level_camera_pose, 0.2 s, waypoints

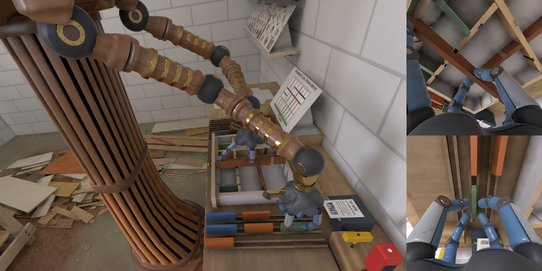R 243 702 429, 0 100 0, 74 0 67, 35, tips 0 -27 179, 27 0 178, 0 27 179, -27 0 178. L 140 667 738, 0 100 -1, 5 1 100, 5, tips 0 11 177, 145 0 158, 0 -14 178, -145 0 158. Base. Camera 793, -8 56 82, 99 13 0
R561675357500600500574500567035t500500500i500500500m500500500r500500500 L535667435500600499505501600005t500500500i500500500m500500500r500500500 B500500500

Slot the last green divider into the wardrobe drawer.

Rm500501500 L535668435501600499505501600000t500473479i492500506m500542465r507500506
